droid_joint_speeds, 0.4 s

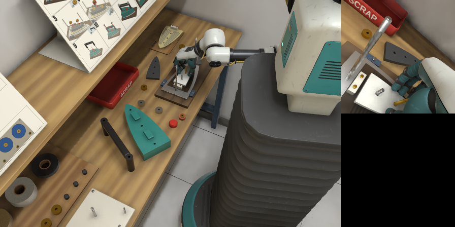R joints -22 16 112 -3 -57 31, 330 -332 57, 0 0 -100, 94 -34 0, 28, tips 15 24 125, 22 67 126, 4 68 126, -13 60 121, -28 62 109. Torso joints 457. Base. Camera 277 642 1035, 7 -61 -79, -99 -12 1

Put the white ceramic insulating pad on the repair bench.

[-0.02, 0.02, 0.09, -0.01, -0.06, 0.05, 0.86, 0.000, 0.000, 0.000, 0.000, 0.000, 0.000, 0.000, 0.000, 0.000, 0.000, 0.000, 0.000, 0.000, 0.000, 0.000, 0.000, 0.000, 0.000, 0.000]
